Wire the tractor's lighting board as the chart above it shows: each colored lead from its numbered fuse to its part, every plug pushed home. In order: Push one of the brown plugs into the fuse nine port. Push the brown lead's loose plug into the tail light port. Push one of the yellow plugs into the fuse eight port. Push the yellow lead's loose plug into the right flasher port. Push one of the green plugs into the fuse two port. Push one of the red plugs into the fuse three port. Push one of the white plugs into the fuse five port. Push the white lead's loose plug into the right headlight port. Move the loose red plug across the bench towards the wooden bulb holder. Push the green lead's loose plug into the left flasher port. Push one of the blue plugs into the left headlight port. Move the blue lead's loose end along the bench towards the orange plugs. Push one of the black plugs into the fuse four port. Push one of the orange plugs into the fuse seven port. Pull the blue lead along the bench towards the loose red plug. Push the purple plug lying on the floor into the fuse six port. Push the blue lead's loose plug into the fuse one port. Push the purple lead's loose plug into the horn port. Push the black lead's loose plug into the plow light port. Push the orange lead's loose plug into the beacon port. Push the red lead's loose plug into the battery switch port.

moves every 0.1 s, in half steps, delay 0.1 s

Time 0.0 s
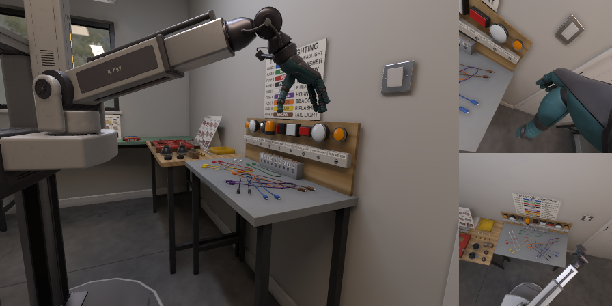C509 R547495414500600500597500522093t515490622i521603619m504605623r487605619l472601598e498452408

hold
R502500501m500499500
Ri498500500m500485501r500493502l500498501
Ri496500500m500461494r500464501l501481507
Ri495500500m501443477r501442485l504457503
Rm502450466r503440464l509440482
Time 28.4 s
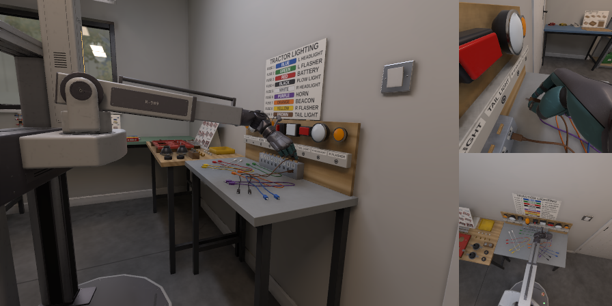C509 R568545493556582513521502402000t516542622i516563622m507533570r492529563l482531556e510503502

R477524460499538516500t504525486
R481524460499538516500t504525487l501500501
R484526460499538516500i504475492
R486526461497536515500
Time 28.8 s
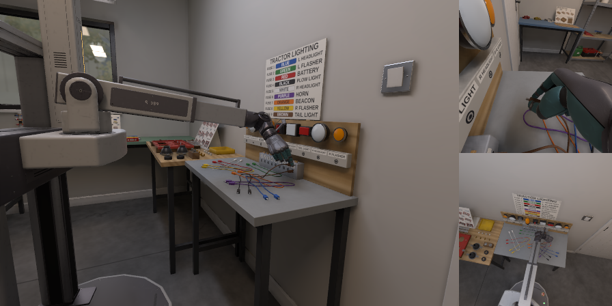C509 R564550485549587500497502400000t516542622i516563622m507532570r492529563l483531556e514504502

R486528461498536513500t503522489i501477492
R487528462500536514500t506520490i492482493
R489530463499538516500t511515494i493488496
R491532464499538516500t512514494i499488497m501500500
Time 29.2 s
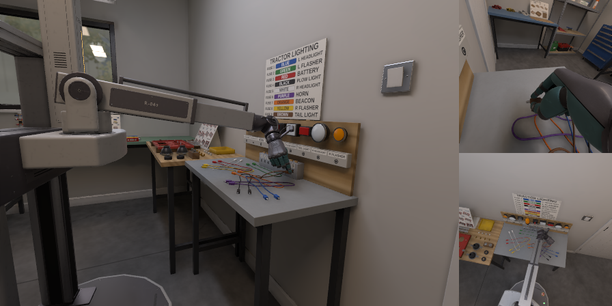C509 R560556477539591488471499404000t511542622i516562622m506533570r492529563l483531556e522508501

R490534466500536514500t509521490i503482495r499500500
R491534472498532513500t503521490
R494532477499526512500t500518492i502485496
R496528485500518507500r500500499
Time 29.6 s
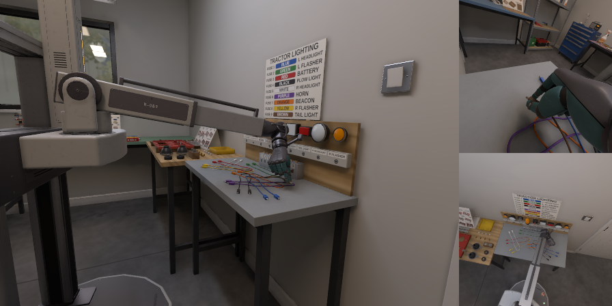C509 R557563470525594478448494415000t520542622i516563622m507533570r492529564l483531556e532514498

R497526491501512506500t499512495i501490498m500500499
R499522494t499509496i501491498
R499518497499502502500t499506498i500494499l500500501
R498512499t500502500i500499500m500499500r499500500l500500501
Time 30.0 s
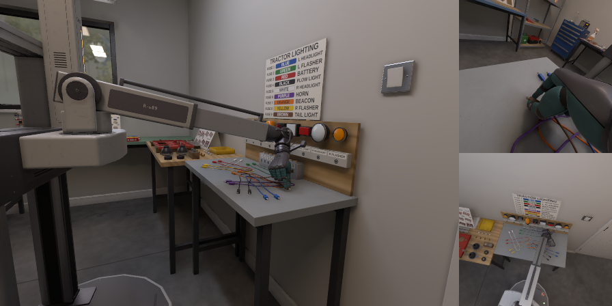C509 R557569469521595476442492419000t518541622i515564622m507533570r492529563l483531556e537519496

R501506498t501500500i500499500m500500501r499500500l501500500
R501502498t501500499i500501500m500500501r500501500l501500500
Rt501500499m500501500r501500500
Rt500499499i500501500m500500499
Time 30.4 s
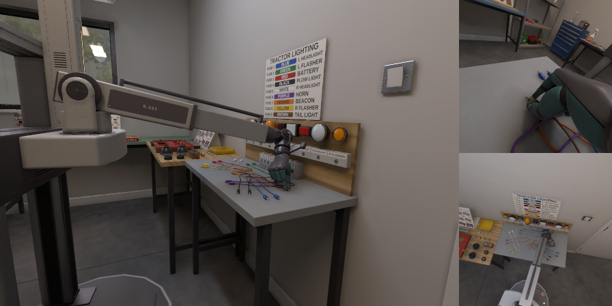C509 R556569469521595476442492419000t519540622i515565623m507533571r492529564l483531556e537520496

Rt500497500i499504500
R501498498t498489500i499508500m500500505r499500503l500499504
R501494498t498488500i500507500r499501506l500500508
R501486498t497490500i500503500m499502511l500500506
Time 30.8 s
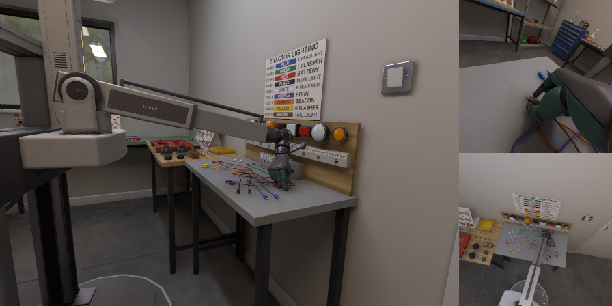C509 R557569469521595476442492419006t517531622i515572623m507533574r492529568l483530560e537520496

R497480505499500497500i500499500m499501505r499502509l500502509
R484478520492500487500i500498500m499500507
R470478533484498477500t499500500i500497500m500501505
R465478539481498475500i500497500r500501502
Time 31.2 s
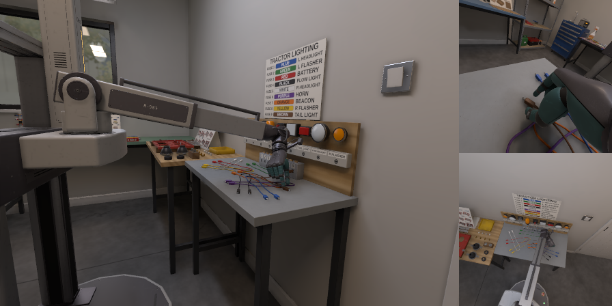C509 R554565471527592473442493419011t515527622i515571623m506534582r491531576l482531567e534517498

R465480539481498475500m500501503l500501502
R467480538481498475500m500501502r500500501l500501502
R470482533483498476500m500501502l500501502
R484490520
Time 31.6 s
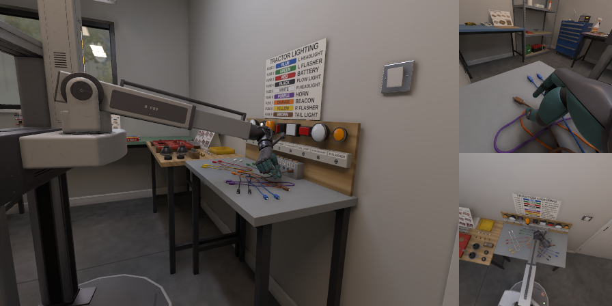C509 R547559480546579460442493419010t515527622i515569623m507535586r491531578l482532570e516519512

Rm500501501
R501502498500500500500
hold
R505502493
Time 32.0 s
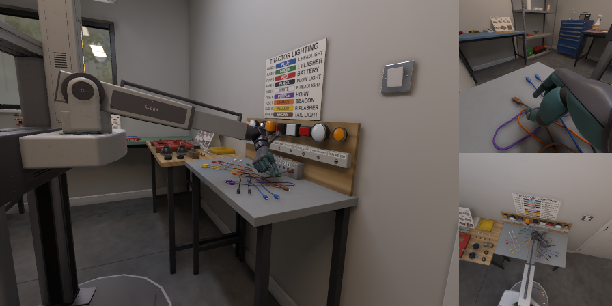C509 R546559481548578459442493419011t515527622i515568623m507536587r491531579l482533570e515519513

R515508479499500502500
R524514466499498502500
R528518463
R527522465500498500500t500502500
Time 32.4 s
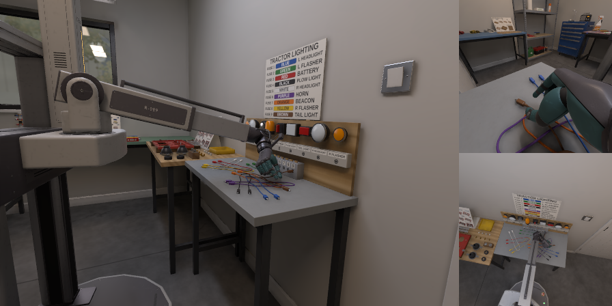C509 R550562475547578459443492418011t515527622i515568623m507536587r491531579l482533570e519522508

R523526467500498500500t500505500i500497500
R518530474
R513530482500498500500t500505500i500497500
R507526490t500504500i501496500
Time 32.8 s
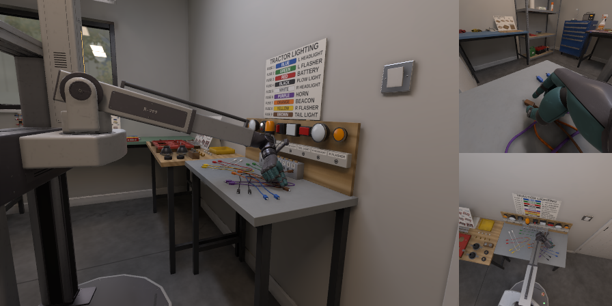C509 R554567470548578460444492418005t515531622i515566623m507536587r491531579l482533570e522526504

R502516497t500504500i501495499
Rt500504500i501495499
R501506498
Rt498500500i499505501
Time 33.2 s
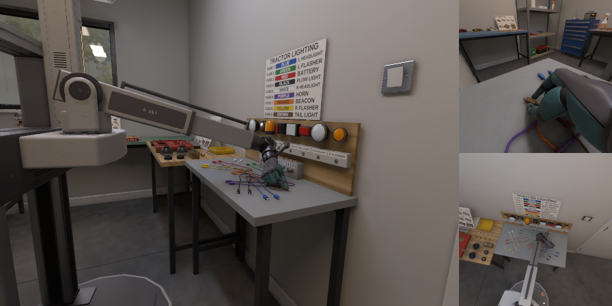C509 R554570470548578460444492417000t517535622i516561622m507536587r491531579l482533570e522529504

Rt499513494i501491498m500499498r500499497l501499499
Rt502526487i504476492m500498496r500499496l501499496
R501502498t503532481i506467485m500498496r500499496l502499496
Rt503529483m500498496r500499496l502499496
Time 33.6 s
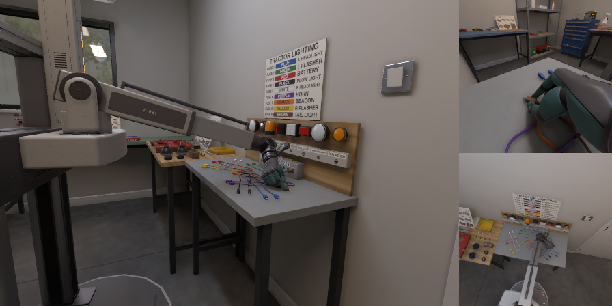C509 R555570469548578460444492417000t517540620i517561622m507535584r491530575l483531567e522529503

Rt502526487i504471488m500498496r500499496l501500496
Rt501518492i503480493m500498496r500499496l501499496
R501496498t500512496i501486496m500499496r500499496l501499496
R501488498m500499496r500499496l501500496
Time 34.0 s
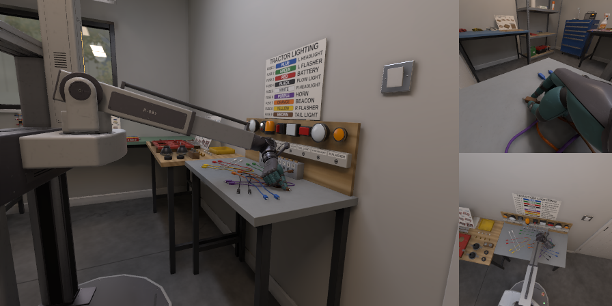C509 R555570469548578460444492417000t517540620i518561622m506533581r492529572l484531562e522529503

R502472501t501513495m500499496r500499496l500500497
R502450504500496500500i502486496m500499496r500499496
R504430508501490498500m501499496r500500496l500500498
R505418513501480498500t502513495m501499496r500500496
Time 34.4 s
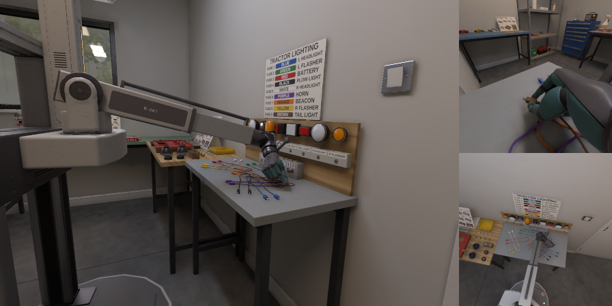C509 R555560471550578462447493415000t516539621i516561622m507532575r492528567l483530558e521520504

R506418519503470499500
R507434525503464499500t503516493i503484495m500500497r500500497
R505452528501464498500t503520491i503480494
R506468531501464498500t504523489i504477492m500501498
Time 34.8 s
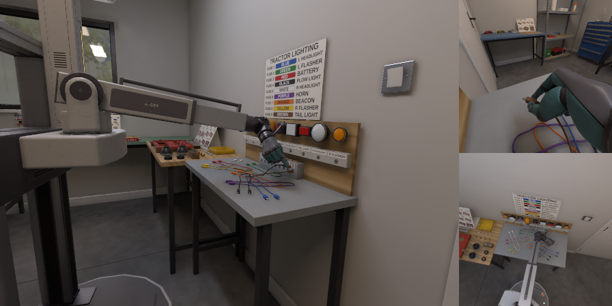C509 R556546476557579476468494405000t516540621i516561622m507532572r492528565l483530556e512507504

R506480531503462499500t504524488i505475491m500501498r500501498
R507488529503462499500t503516493i503484495m500500498r500501497l500501500
R508492530503464499500i503483495
R512496532504464498500t503518492i503481494r500500498
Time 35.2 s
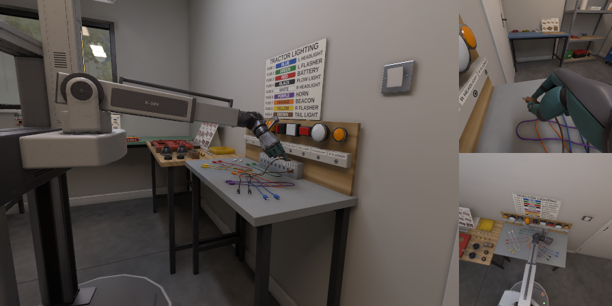C509 R557543483561579491492495400000t517540621i516561622m507532570r492529564l483531556e506504503

R514500532504462498500t503522489i504477492l501500501
R520500531503462499500t504525487i505473490
R526498533503464499500t504526486i505472489
R535496534503466499500i505473489
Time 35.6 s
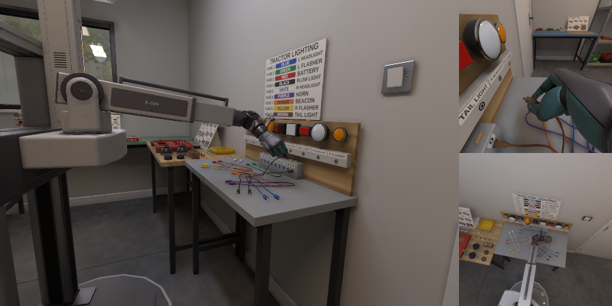C509 R561542491561579509519497402000t517540621i516561622m507532569r492529563l483531556e501503501

R540496533503468499500t504524487i505474490
R545496529503474499500t503524488i504476491
R542496524503482499500t504525487i505474490
R533498516503490499500
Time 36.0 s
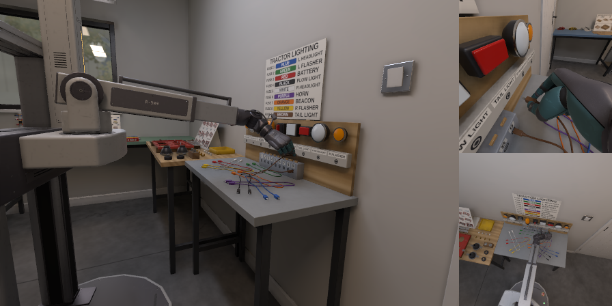C509 R570541499557578524540499408000t517540621i516561622m507532569r492529563l483531556e506502500

R523500509
Rt502516493i503483495
Rt501510496i501490497
hold
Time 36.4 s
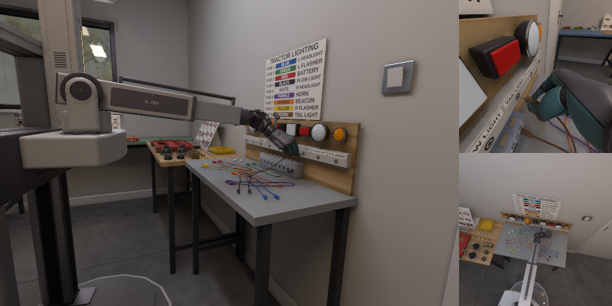C509 R573541501557578525541499409000t517540621i516562622m507532569r492529563l483531556e508502501

R501500498
Rt502511496i502487497
R504498501t502513495i502486496
R508496506
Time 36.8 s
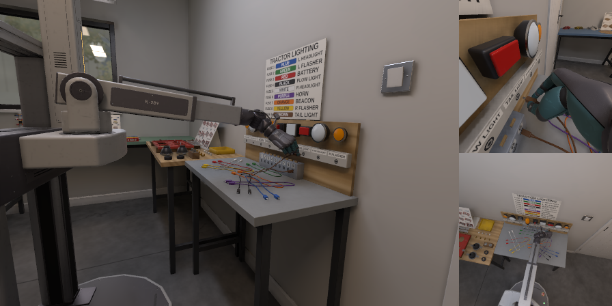C509 R573541501557578525541499409000t517540621i516562622m507532569r492529563l483531556e508502501

R513496509t502514495i503485496
R514498507
R512500504
R509500501
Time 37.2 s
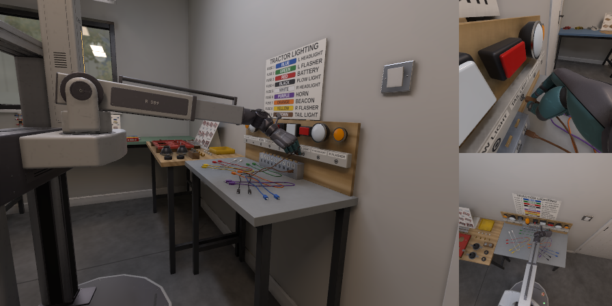C509 R575541502557578525541499409000t517540622i517562622m507532569r492529563l483531556e511501503

Rt502515494i501483495
R504500501t503517492i502481494
R504500501t504519491i503480493
Rt504520490i504479493
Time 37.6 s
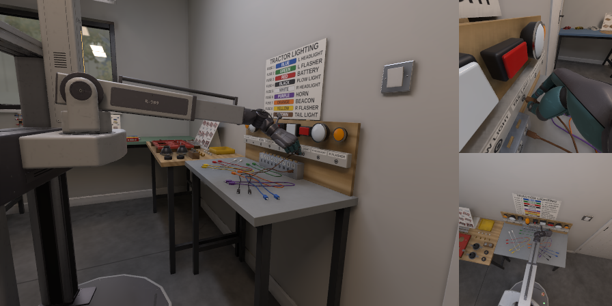C509 R576541503557578525541499409000t517540622i516561622m507532569r492529563l483531556e511501503

Rt504523489i504476492
Rt504529484i504468487m500500501
Rt505530483i506467486
R506502499t504527485i505473489
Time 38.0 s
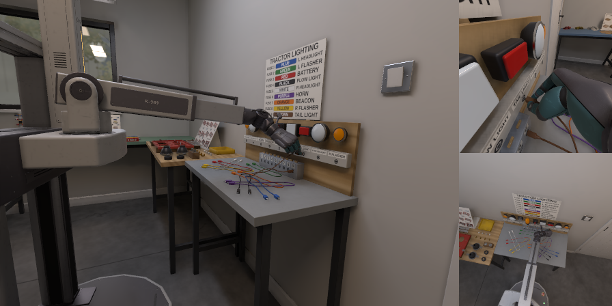C509 R576540503557578525541499409000t517540622i516561622m507532570r492529563l483531556e511501503

R510502500t504524487i504476491
R512502501t504522489i504478492
R511502505t505521490
R512504511t505523489i502471489
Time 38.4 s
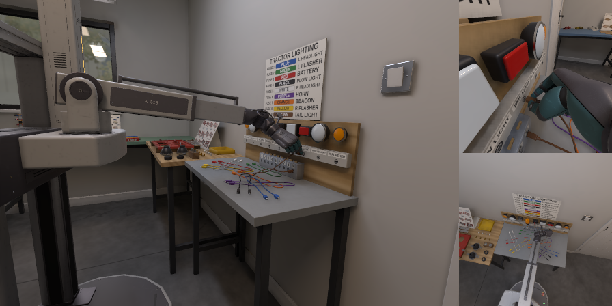C509 R576541502557578525541499409000t516542621i520562623m507532570r492529563l483531556e512501503

R512504514t506527485i502466485
R511504515t508528483i504463483
R511504512t508527485i505467487
R511504508t508525486i506470488
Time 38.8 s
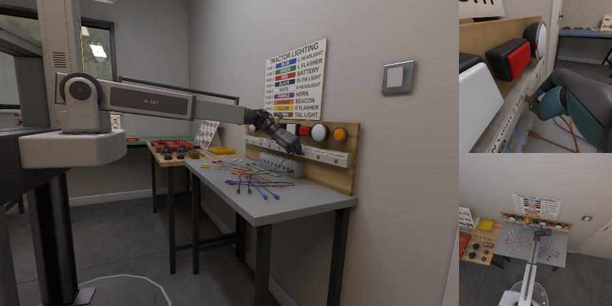C509 R577541503557578525540499409000t516542621i516563622m507532570r492529563l483531556e513502504

R513504506t507524487i505471489
R514504505t507523488i505472490
R515506503t503523488
hold
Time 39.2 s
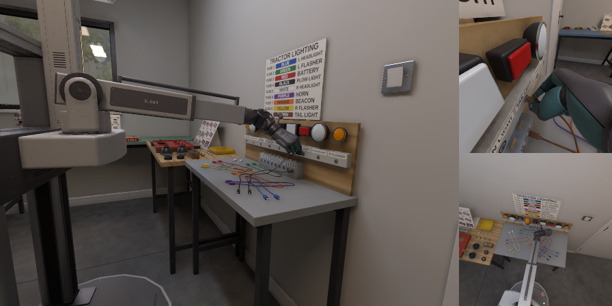C509 R577540503557578525541499409000t515542621i516563622m507532570r492529563l483531556e513502504

Ri505473490
Rt505522489
Ri505474491
Rt503512494i503485496r500500499l500500501
R505502503t500501500i500499500r500500499l500500501
R504502501t500499500i500501500r499500500l501500500
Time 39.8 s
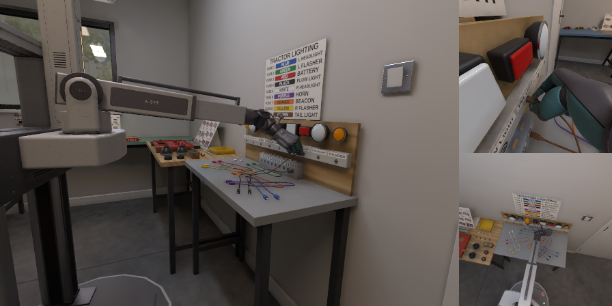C509 R578541504557578525541499409000t514542621i516564622m507532570r492529563l483531556e514502504

R504500498r499500500l501500500
R502500494t500499500r500500499
R500500493i500501500r501500500
R493494493500498500500t500497499i499504500
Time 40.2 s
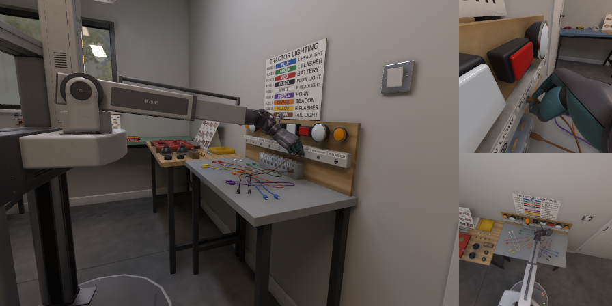C509 R578541503557578525541499409000t514539621i515565623m507532570r492529564l483531556e514502504

R477482491500496500500t500497499
R459474493500488500500i500502500r499500500
R446476501501476498500t501495501i500499500m500500505r499500503l499500504
R442484511501468498500t501491501i500501500m500499507r499501506l499500505
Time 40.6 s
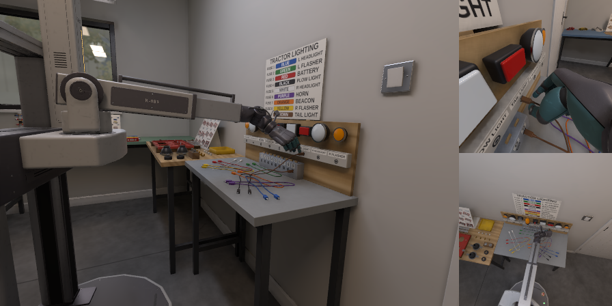C509 R570536503555578531550499413000t514535621i515568623m507532571r492529565l483531556e504498499

R440490517501464498500t501492501i500501500m499502510l499500507
R440496519498462499500m499502506r499502509l500501510
R441500522498462499500m499502504
R441504525501462498500t500499500i500499500m500501503r500501506l500501504
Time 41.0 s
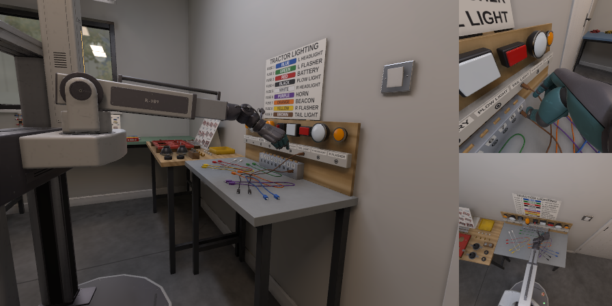C509 R557535507546578543571498429009t515528622i515569623m506534580r491531575l482531567e490497492

R442506528503460499500m500501503l500501502
R443508529500460500500m500501503l500501502
R444508532501462498500m500501503l500500503
R443510533501462498500m500501503
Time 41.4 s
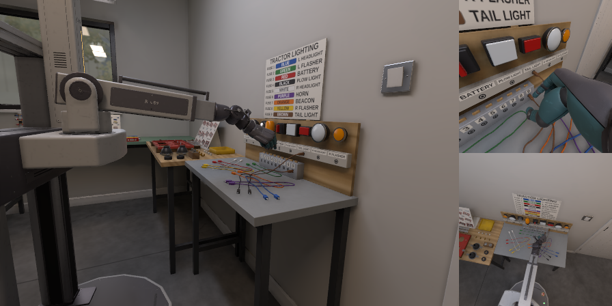C509 R545536513534577553586497449009t515527621i515568623m506535584r492531578l482532569e482498488

R444512534500460500500m500501503
R446514536500460500500m500501502
R446514536502462501500
R446516536502462501500
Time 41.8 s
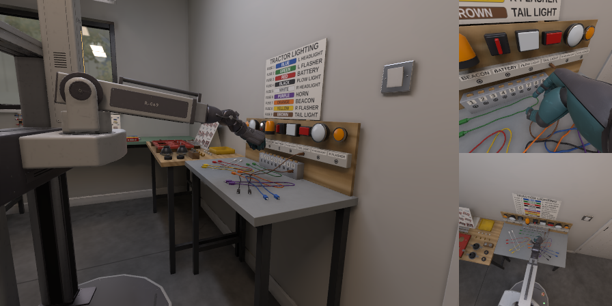C509 R532539521519577561597496475010t515527621i515568623m507536587r492531578l482532570e474500484

R447516538500460500500
R447516538501460498500
R447518538501460498500
R447518538502460501500
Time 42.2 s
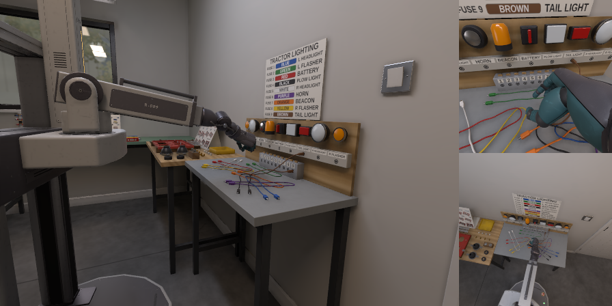C509 R520542529503577564600495502010t515527621i515568623m507536587r492531578l482532570e470503483

R448518539502460501500
R448520539500460500500
R450520541500460500500
R450520541502460501500
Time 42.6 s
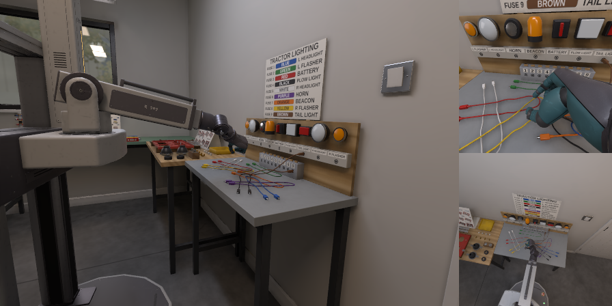C509 R506547538483577561594494533010t515527621i515568623m507536587r492531578l482532570e468507484

R451520539502460501500
R451520539500460500500
R451520539500460500500
R452520537500460500500
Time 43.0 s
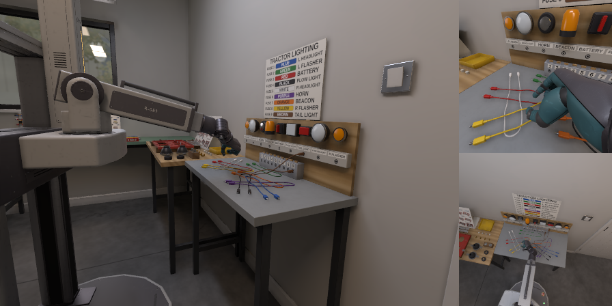C509 R496550545469577555583493555010t515527621i515568623m507536587r492531578l482532570e469509487

R452522537500462500500
R455522537500462500500
R456522535500460500500
R458522532502460501500
